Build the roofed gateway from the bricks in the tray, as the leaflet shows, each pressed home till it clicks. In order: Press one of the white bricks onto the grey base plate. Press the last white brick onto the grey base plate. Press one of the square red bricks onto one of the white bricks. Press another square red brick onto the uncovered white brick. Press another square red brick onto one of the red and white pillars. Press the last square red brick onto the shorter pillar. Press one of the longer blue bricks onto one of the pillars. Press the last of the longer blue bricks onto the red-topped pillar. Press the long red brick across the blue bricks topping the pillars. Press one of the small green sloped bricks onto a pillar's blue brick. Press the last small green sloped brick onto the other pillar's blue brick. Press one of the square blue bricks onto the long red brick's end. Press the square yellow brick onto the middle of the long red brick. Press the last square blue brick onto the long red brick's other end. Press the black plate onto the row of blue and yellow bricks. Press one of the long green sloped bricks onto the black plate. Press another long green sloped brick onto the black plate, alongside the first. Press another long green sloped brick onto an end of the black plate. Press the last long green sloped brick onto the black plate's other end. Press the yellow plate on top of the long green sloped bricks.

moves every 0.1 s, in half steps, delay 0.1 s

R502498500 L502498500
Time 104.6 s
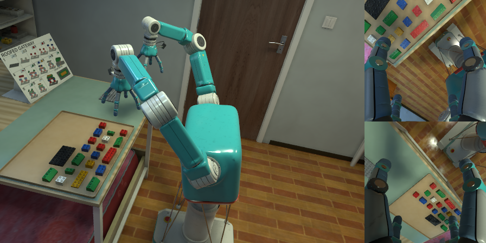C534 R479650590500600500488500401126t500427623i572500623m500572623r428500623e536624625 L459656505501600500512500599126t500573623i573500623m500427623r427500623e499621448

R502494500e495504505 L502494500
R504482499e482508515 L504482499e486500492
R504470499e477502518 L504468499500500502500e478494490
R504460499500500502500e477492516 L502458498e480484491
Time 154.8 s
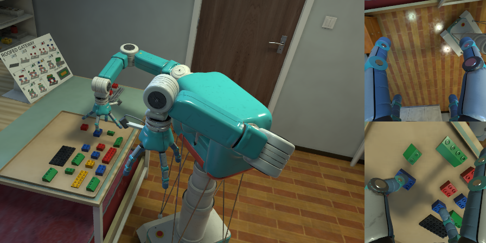C534 R432709538500600500478500402073t500457623i594500610m500543623r404500609e453644609 L498630392501600500454500589126t500573623i573500623m500427623r427500623e565601383

R506520430e473526439
R505518452500500500500i502500498e483520455
R502508474
R502500493
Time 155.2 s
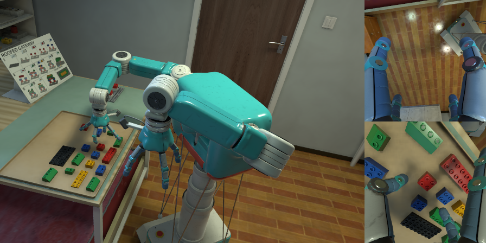C534 R433713523500600500477500403073t500457623i594500611m500543623r404500609e446649595 L498630392501600500454500589126t500573623i573500623m500427623r427500623e565601383

hold
Ri502500498
hold
hold
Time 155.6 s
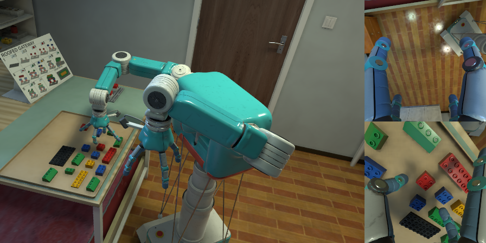C534 R433713523500600500477500403073t500457623i593500611m500543623r404500609e446649594 L498630392501600500454500589126t500573623i573500623m500427623r427500623e565601383

Ri502500498
R503496501
Ri502500498
Ri502500498
Ri502500498
hold
R503516501t500508500i506500495m500492500
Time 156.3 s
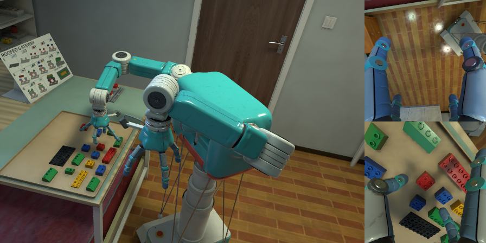C534 R433713523500600500477500403073t500457623i591500613m500543623r404500609e446649594 L498630392501600500454500589126t500573623i573500623m500427623r427500623e565601383

R503546501t500512500i506500495m500488500
R503562501t500512500m500488500
R503556501t500512500m500488500
R503538501t500512500m500488500
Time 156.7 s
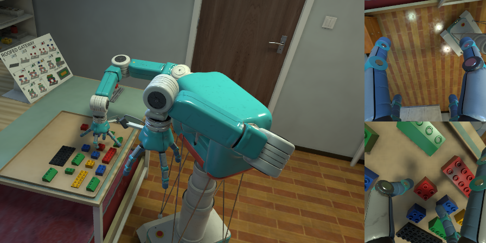C534 R433723523500600500477500403051t500468623i596500609m500533623r404500609e446653593 L498630392501600500454500589126t500573623i573500623m500427623r427500623e565601383

R503520501t500512500m500488500
R503508501m500488500
Rt500505500m500495500
Rt500505498m500493497
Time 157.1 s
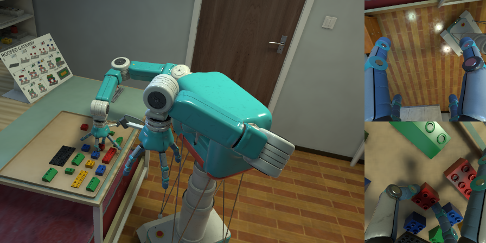C534 R434727523500600500477500403028t500480624i596500609m500522624r404500609e446657593 L498630392501600500454500589126t500573623i573500623m500427623r427500623e565601383

Rt500514492i498500502m500480489r502500502
Rt500522487i495500504m500470481r505500504
R500484500t500523486i493500506m500468479r507500505
R500458500t500523486m500467478r506500504
R499440517i495500504r505500504
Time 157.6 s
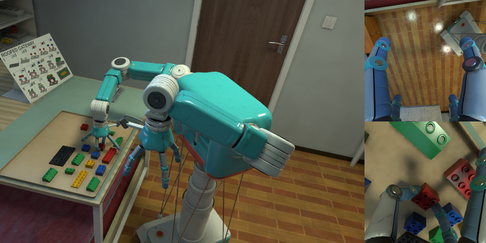C534 R434727524500600500477500403025t500482623i592500612m500521623r408500612e446656593 L498630392501600500454500589126t500573623i573500623m500427623r427500623e565601383

R497436552i495500504r506500504
R492448587
R487466616i497500502r506500504
R486478627r506500503
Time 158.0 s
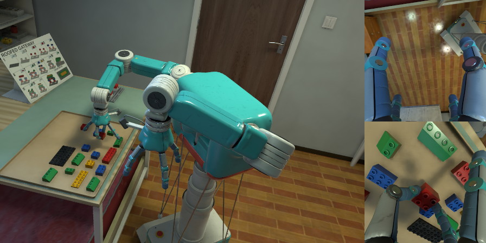C534 R432715534500600500477500403025t500482622i587500616m500521623r415500617e450648603 L498630392501600500454500589126t500573623i573500623m500427623r427500623e565601383

R486484632e567448591
R486484632499498498500i499500501r504500502
R486484634i498500501r504500502
R486484634
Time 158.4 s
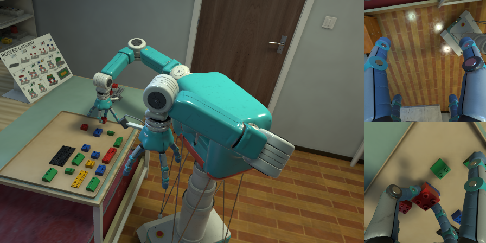C534 R429711562500600500478500403025t500482622i585500618m500521623r421500620e464638623 L498630392501600500454500589126t500573623i573500623m500427623r427500623e565601383

R484484632i499500500r503500501
R484486632
R486488634502498499500
R486488634
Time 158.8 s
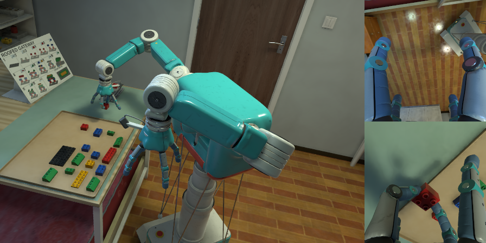C534 R425709590501600499478499403025t500482622i580500621m500521623r425500622e478629633 L498630392501600500454500589126t500573623i573500623m500427623r427500623e565601383

R486490632501498502500
R484494634
R484496634
R486500625500498500500
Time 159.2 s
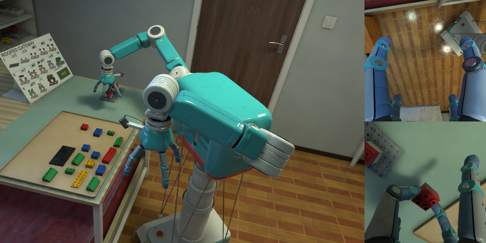C534 R422707619500600500479500402025t500482622i580500621m500521623r425500622e486624636 L498630392501600500454500589126t500573623i573500623m500427623r427500623e565601383

R489508611
R491514590
R494518568502498499500
R495520542
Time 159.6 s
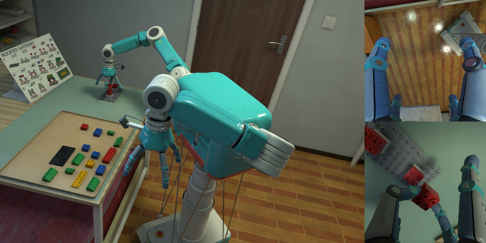C534 R419709643500600499480499402025t500482622i580500621m500521623r425500622e485626636 L498630392501600500454500589126t500573623i573500623m500427623r427500623e565601383

R500524519
R501522504
R502514499
R500506500
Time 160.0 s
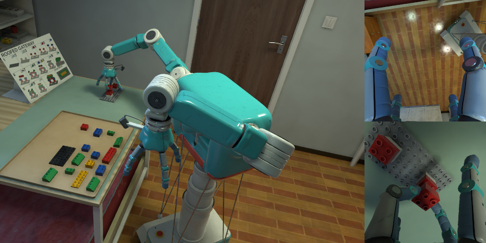C534 R419714648501600500481500402025t500482622i580500621m500521623r425500622e482629636 L498630392501600500454500589126t500573623i573500623m500427623r427500623e565601383

hold
hold
hold
R504500501499498503500
R506502500497498503500
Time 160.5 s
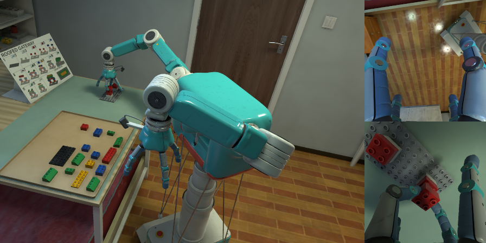C534 R418715648501600500480500402025t500482622i580500621m500521623r425500622e482630635 L498630392501600500454500589126t500573623i573500623m500427623r427500623e565601383

R504502501
R503502501
R500504500
R500504500
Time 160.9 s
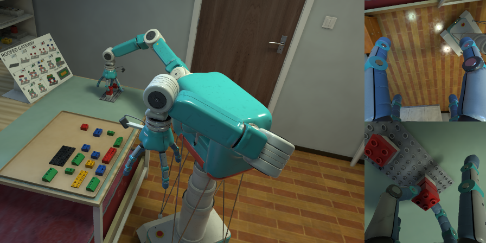C534 R419716648499600499481499402025t500482622i580500621m500521623r425500622e483629636 L498630392501600500454500589126t500573623i573500623m500427623r427500623e565601383

R500508500
R503514501
R503518501
R500522500
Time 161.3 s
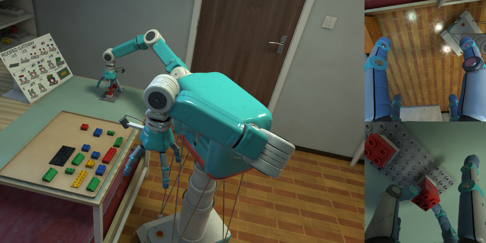C534 R419718648499600499481498402025t500482622i580500621m500521623r425500622e482630636 L498630392501600500454500589126t500573623i573500623m500427623r427500623e565601383

R502518499
R502518499
hold
hold
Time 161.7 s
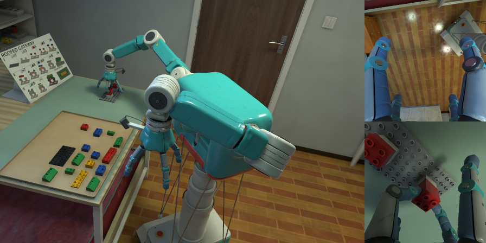C534 R419718648498600499481499402025t500483622i580500621m500521622r425500622e482630636 L499630392501600500454500589126t500573623i573500623m500427623r427500623e565601383

R502512499t500517491m500474486
R502508499t500506497i501500499m500490496
R500504500t500499500i501500500m500501500
R502496499t500498500m500501500
R502480499t500497500m500502500
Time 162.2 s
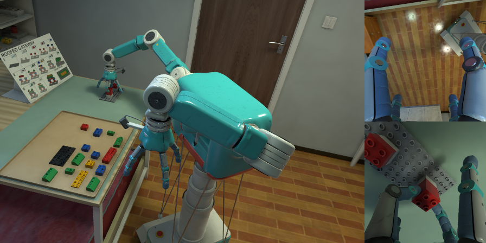C534 R419718648499600499481499402028t500481622i579500621m500523623r425500622e482630636 L498630392501600500454500589126t500573623i573500623m500427623r427500623e565601383

R501460496t500496500m500503500
R496446476t500486500i508500495m500512500r490500495
R491446450500498500500t500479501i508500495m500520500r486500492
R486464416500496500500t500482501i512500492m500517500r488500493
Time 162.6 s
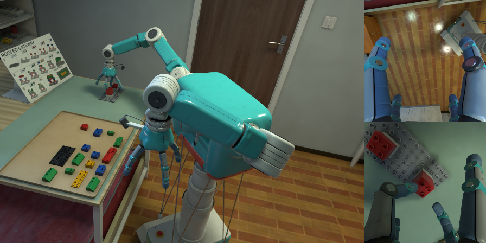C534 R419710645499600499481499402045t500472622i583500619m500530623r420500620e484627636 L498630392501600500454500589126t500573623i573500623m500427623r427500623e565601383

R481484388500496500500t500489500i507500495r489500493
R478496374500496500500r492500494
R478498374499496498500t500498500i503500497r493500495
R481500376500494500500i504500497e457522481
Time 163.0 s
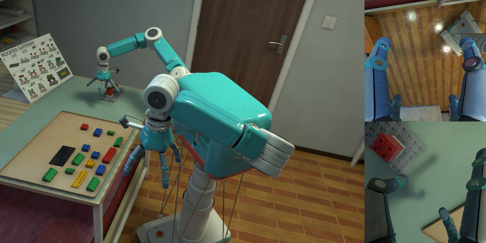C534 R414707621499600499484499401073t500457623i591500613m500543623r407500611e482627635 L498630392501600500454500589126t500573623i573500623m500427623r427500623e565601383

R481500376500494500500r497500497
R480500374i506500495r497500497
R481502376500496500500i503500497
R479502376500494500500i503500497r497500497
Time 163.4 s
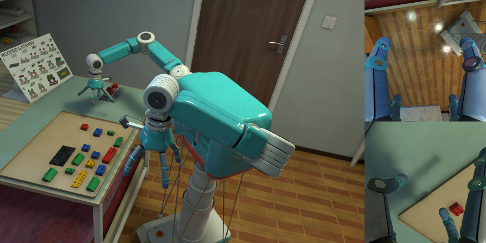C534 R410707594500600499488499401074t500456623i594500610m500543623r406500611e472632630 L498630392501600500454500589126t500573623i573500623m500427623r427500623e565601383

R479506376
R482514390500496500500
R485520408e454528446
R490520434501496502500e466518457
